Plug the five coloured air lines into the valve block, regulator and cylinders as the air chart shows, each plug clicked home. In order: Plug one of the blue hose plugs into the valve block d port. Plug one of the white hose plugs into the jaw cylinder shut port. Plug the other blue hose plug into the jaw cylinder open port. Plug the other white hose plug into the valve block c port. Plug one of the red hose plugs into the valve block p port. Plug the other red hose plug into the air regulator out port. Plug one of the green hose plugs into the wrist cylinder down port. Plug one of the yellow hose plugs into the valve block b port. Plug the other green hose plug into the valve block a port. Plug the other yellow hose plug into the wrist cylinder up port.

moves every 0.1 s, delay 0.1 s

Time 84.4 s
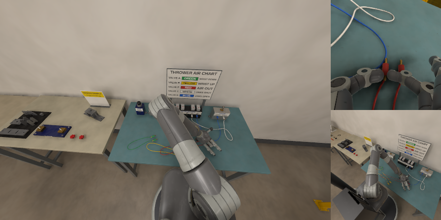C549 R601731358570572501519483403005t500484659i530597675m500512662r470607669e499601338 E506549

R500494501
R499489503501499500500i500498501r500492505
R496484505500497500500r500492504
R491481509499493499500
R487480513498489499500
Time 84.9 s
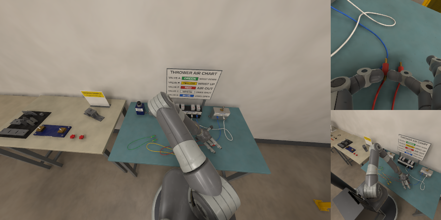C549 R599724360570572505525483405005t500484659i530594677m500512662r470596676e497595335 E506549

R483482516497487499500
R481485519496485498500
R480488520496483498500
R479490521497483498500
R479494520497483497500
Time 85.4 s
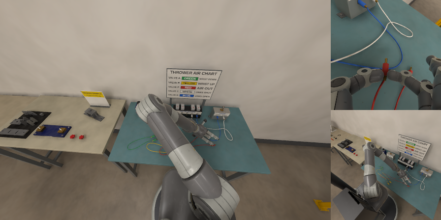C549 R588716371568571521551476417005t500484659i530594677m500512662r470596676e485593325 E506549

R479497519497483497500
R479499519498483497500
R479500519498483496500e463544471
R479500519498483496500
R479500519497482497500
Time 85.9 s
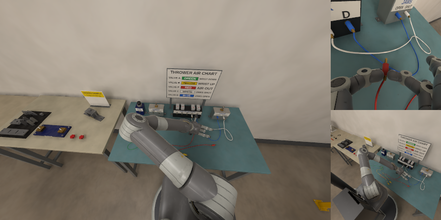C549 R576715382562568538573467440005t500484659i530594677m500512662r470596676e466611311 E506549

R479500518497482497500
R480500518498483497500
R480501519498483496500
R480502519498483496500
R479503518499483496500
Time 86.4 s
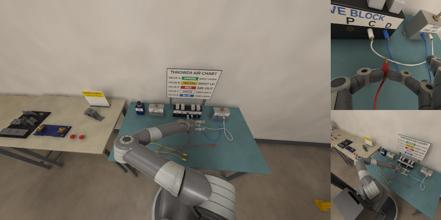C549 R564716393552567554586459469005t500484659i530594677m500512662r470596676e458633298 E506549

R480504518500483497500
R483505518500484497500
R486506518499487497500
R490507518500490498500e505513503
R495507515500494499500e504501509
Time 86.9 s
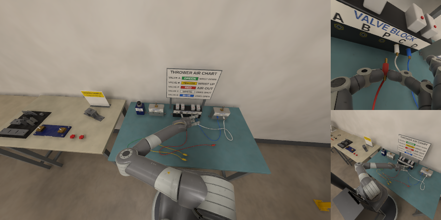C549 R555719404540565565588453493005t500484659i530594677m500512662r470596676e459649293 E506549

R498506511500497500500e504500509
R500504507e503502506
R501502503e501502502
Re500501500
hold
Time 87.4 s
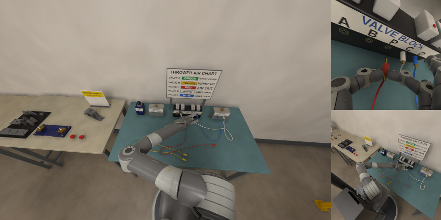C549 R554721407538565566588453495005t500484659i530594677m500512662r470596676e460649295 E506549

R500500500
Ri500508496r500508496
Ri500518490r500518490
Ri500518490r500518489
Ri500517488r500517488
Ri500517487r500516487
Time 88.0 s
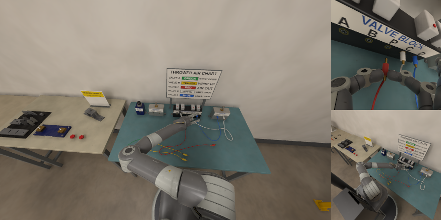C549 R554721407538565566588453495005t500484659i530613666m500512662r470614665e460649295 E506549

Ri500513489r500511491
Rr500507494
hold
hold
hold
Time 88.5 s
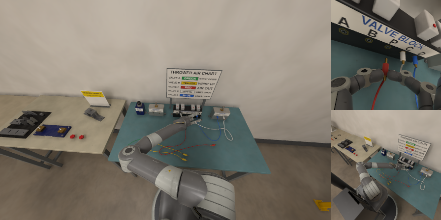C549 R554721407538565566588453495005t500484659i530621660m500512662r470625656e460649295 E506549

R501500503
R502499507
R503499511500499500500
R503499514
R502499514
R502499512
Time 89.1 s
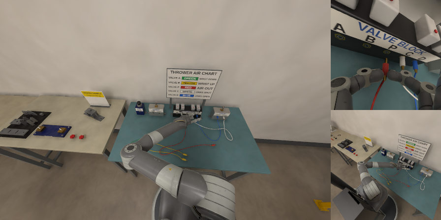C549 R556720413537565566588453496005t500484659i530621660m500512662r470626656e462649301 E506549

R501499510
R501499509
R501499509501501499500
R501499510502502499500
R502499511
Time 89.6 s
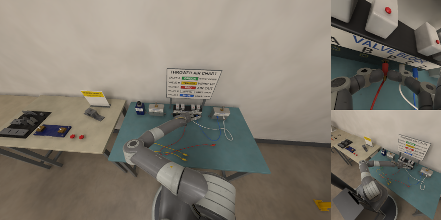C549 R556720418539564566588452495005t500484659i530621660m500512661r470626656e464647304 E506549

R502498513
R502498513
R502499512
Ri500506494
R502499509500500500500i500506494
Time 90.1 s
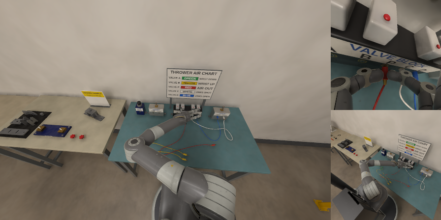C549 R556720420540564566588453493005t500483659i530622660m500512661r470626656e465646306 E506549

Ri500506494m500479487
Ri500506494
Ri500506494
Ri500506494e503491508
Re504486511
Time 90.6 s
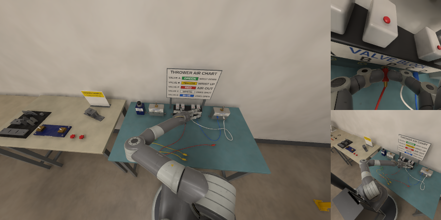C549 R556720421540563566588453492005t500484658i530625656m500513662r470626656e465644307 E506549

Re504484511
R502498505t500513492i500502498m500485492e504486510
R502499502t500503498i500499501m500496498e502493505
R502500499t500499500m500501500e500501500
R502503497501498500500t500497500m500503500e499511495
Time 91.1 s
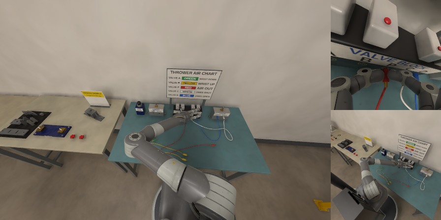C549 R556720421540563566588453492005t500484658i530627655m500513662r470626656e465640309 E506549

R503505495503497500500t500496500m500504500e499519492
R503506494503497500500t500494500m500507500e499523490
R503506495503498499500t500493500i500501500m500506499r500500501e499521490
R501503497m500503498
Rt500498500i500500499r500499501
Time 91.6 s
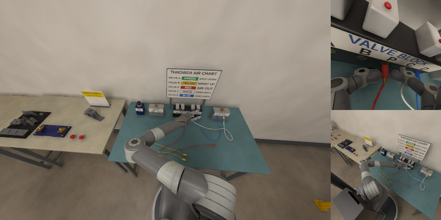C549 R557723418538560571588452493019t500477658i530625657m500520662r470626655e464649304 E506549

Rt500501500i500499500
Rt500502500i500500501
Rt500506500m500495500
hold
R500500501t500505500m500495500
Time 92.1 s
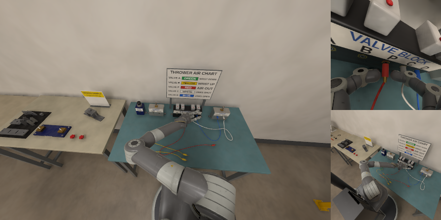C549 R557723418538560571588452493015t500479658i530625657m500518660r470625657e464649304 E506549

Rt500504500m500495500
Rt500503498i500499502m500492496r500498502
Rt500510493i500494505m500480487r500494505
Rt500517488i500493506m500470478r500493506
Rt500518488i500490508m500470478r500492506
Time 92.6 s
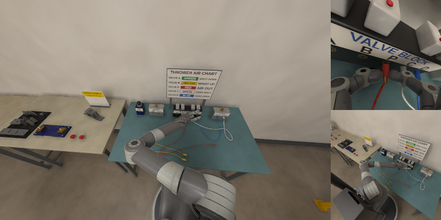C549 R557723419538560571588452493008t500482657i530620661m500513659r470621660e464649304 E506549

Rt500519488i500494505m500469478r500492506
Ri500495503r500492506
Ri500496503r500492505
Ri500509493r500511491
Ri500510492r500515488
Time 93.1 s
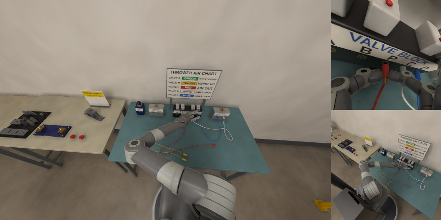C549 R557723418538559571588452493007t500483657i530613667m500513659r470610668e464649304 E506549

Ri500515487r500513490
Ri500507494r500506495
Ri500502498
hold
hold
hold
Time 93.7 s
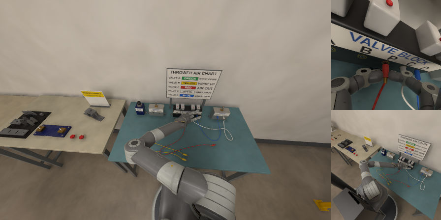C549 R557723418538560571588452493007t500483657i530623658m500513659r470626656e464649304 E506549

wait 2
R500500502
R500500505
R501499508
R501498512
R501498513
R501498512
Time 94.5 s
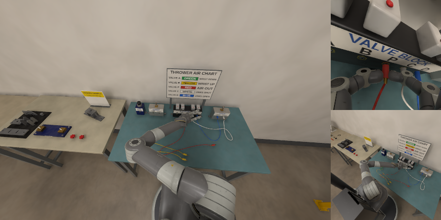C549 R557723421538560571588452493007t500483656i530623658m500513659r470626656e465648307 E506549

R501497510i500493506
hold
Ri500493506
Ri500493506
R501498510
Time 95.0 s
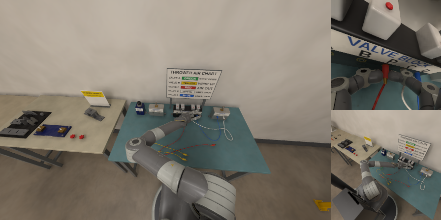C549 R557723421538559571588452492007t500483656i530622659m500513659r470626656e465648307 E506549

R501498507i500493506
R501499504
R500499502
R500500500
R500500499
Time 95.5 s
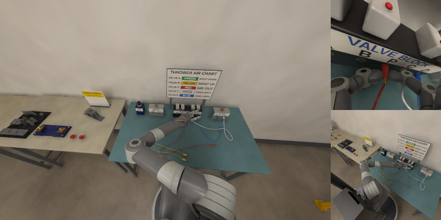C549 R557723420539559571588452492007t500483657i530620661m500513659r470626656e465649305 E506549

R500500498
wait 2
R500500499t500510494i500502498m500483490
R500500500t500500499i500501500m500499500
Rt500498500m500501500
Rt500497500m500502500
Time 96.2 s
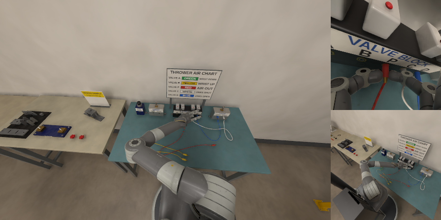C549 R557723420538559571588452492010t500481657i530620661m500515660r470626656e465648305 E506549

Rt500497500i500498501m500503500
Rt500495500i500499501m500505499
Ri500501499m500506500r500499501
Rt500499501i500503498m500504500
Rt500500501i500505496m500501500
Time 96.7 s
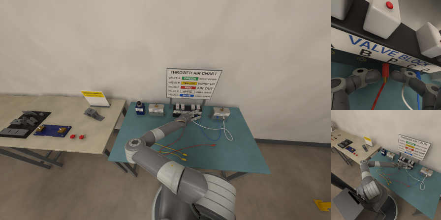C549 R557723420538559571588452493021t500477657i530621660m500521660r470625656e465648305 E506549

R500498498i500505496
R498495495i500502498
R496492491
R494488486
R494483478i500499500
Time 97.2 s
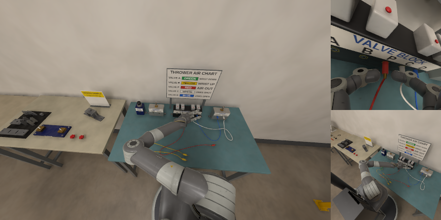C549 R555719416538560571588452493020t500477658i530625656m500521660r470625657e462646302 E506549

R495480471
R497478464
R499475459i500501500
R500474456e487484470
R500474455e488482469
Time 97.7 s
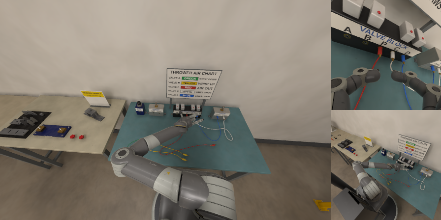C549 R554706395538559571588453493020t500477658i530626656m500521660r470625657e454639286 E506549

R501474455e489481468
R501474455
R501477460
R500485474
R500495490
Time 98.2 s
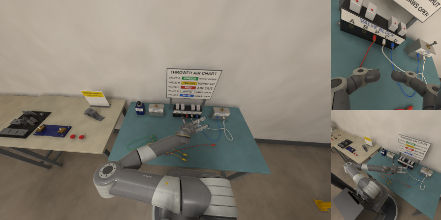C549 R554694374538559571588453493020t500477658i530625657m500521660r470625657e449631269 E506549

hold
hold
R500499500
hold
R500500500 B500500495
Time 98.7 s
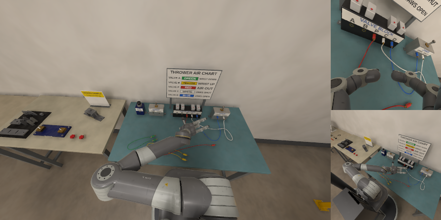C549 R554693373538560571588452493020t500477658i530625657m500521660r470625657e449630269 E506549

B500500486
B500500476
R501500500 B500500466
B500500457
R501500500 B500500450
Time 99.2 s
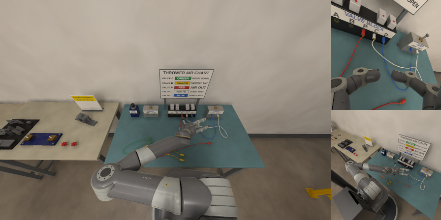C549 R554693373538560571588452493020t500477658i530625657m500521660r470625657e449630269 E506549

R501500500 B500500443
R501500500 B500500436
B500500430
R501500500 B500500426
B500500424
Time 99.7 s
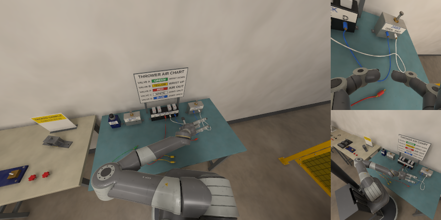C549 R554693373538560571588452493020t500477658i530625657m500521660r470625657e449630269 E506549

B500500423
B500500422
B500500423
B500500425
B500500429
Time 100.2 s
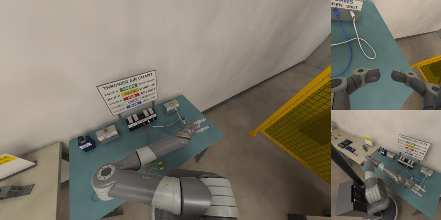C549 R554693373538560571588452493020t500477658i530625657m500521660r470625657e449631269 E506549

B500500433
B500500439
B500500446
B500500453
B500500462
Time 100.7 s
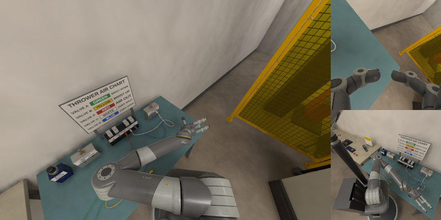C549 R554693373538560571588453493020t500477658i530625657m500521660r470625657e449631269 E506549

R499500500 B500500471
B500500481
B500500490
R499500500 B495500497
B484500500
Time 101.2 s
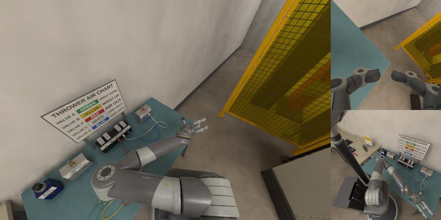C549 R554694373538560571588452493020t500477658i530625657m500521660r470625657e449630268 E506549

B470500501
B457500500
B449500499
B445500499
B445500499
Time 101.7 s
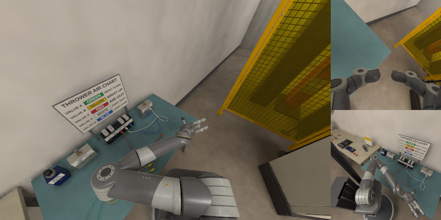C549 R554694373538560571588452493020t500477658i530625657m500521660r470625657e449630268 E506549

B450500499
B459500499
B472500499
B487500500
B498500504
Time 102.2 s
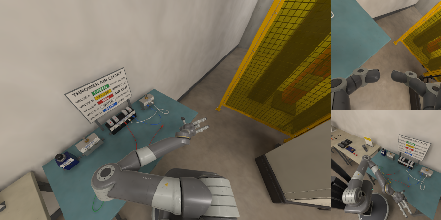C549 R554693373538559571588452493020t500477658i530625657m500521660r470625657e449630269 E506549

B501500513
B500500524
B500500534
R499499499 B500500543
B500500551
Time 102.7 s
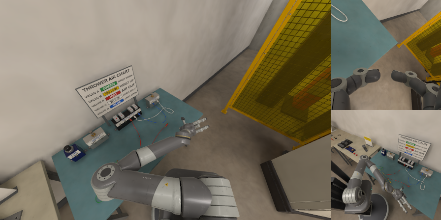C549 R554694373538560571588452493020t500477658i530625657m500521660r470625657e449630268 E506549

B501500558
B501500564
B500500570
R499500500 B500500574
B500500576
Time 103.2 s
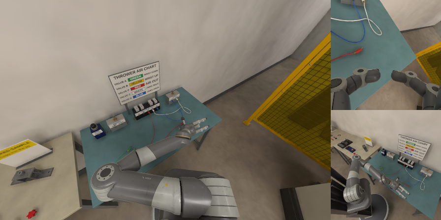C549 R553693373538560571588452493020t500477658i530625657m500521660r470625657e449630268 E506549

B500500578
B500500577
B500500575
B500500573
B500500568
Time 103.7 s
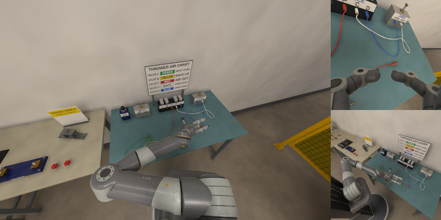C549 R553693373538560571588452493020t500477658i530625657m500521660r470625657e449630268 E506549

B500500562
R501500500 B500500555
B500500548
R501500500 B500500539
B500500530
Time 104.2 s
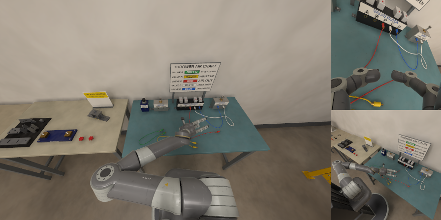C549 R553693373538560571588452493020t500477658i530625657m500521660r470625657e449630268 E506549

R501500500 B500500520
R501500500 B500500509
R502500500
hold
hold
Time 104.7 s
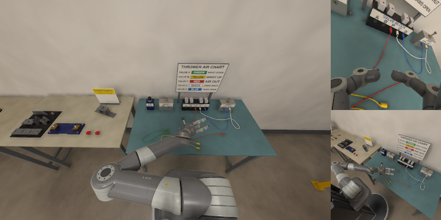C549 R554694373538560571588452493020t500477658i530625657m500521660r470625657e449630268 E506549

R504501500500502501500
R508503501500505501500
R514506503500508502500
R521508504501512503500
R526510504501515504500
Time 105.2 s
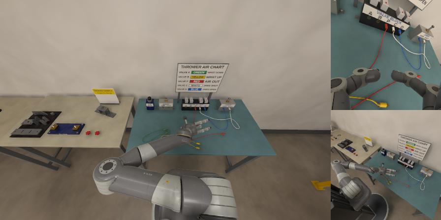C549 R560696374544560566588456482020t500477658i530625657m500521660r470625657e450627276 E506549

R530510504501517505500
R530508503501518505500
R531507501501518504500
R531506499502517504500
R532505497502518504500
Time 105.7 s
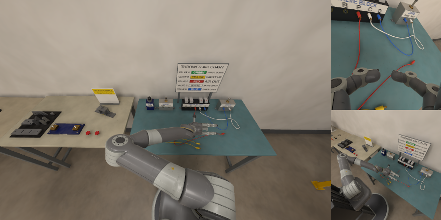C549 R578701375558563551580464452020t500477658i530625657m500521660r470625657e458615298 E506549

R532505497502518504500
R533504497503518504500
R533505497502518504500
R532505497502518504500
R532508498503517504500
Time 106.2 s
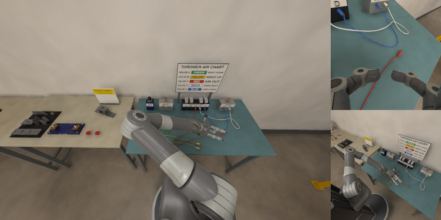C549 R596704373568567531561473425020t500477658i530625657m500521660r470625657e476600319 E506549

R533512498503517503500
R533517499503518503500
R532520500504518503500
R528521499504516503500
R523519499503513502500
